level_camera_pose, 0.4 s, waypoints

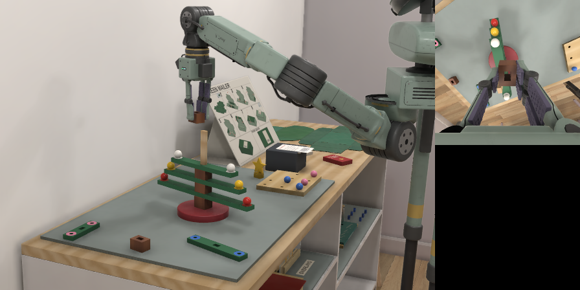R -51 310 1643, 0 100 0, 78 0 62, 27. Base. Camera 585, 0 24 97, 100 -2 0
R487578661500600500578500562027 B500500500

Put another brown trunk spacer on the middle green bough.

R493575647500600500568500573018
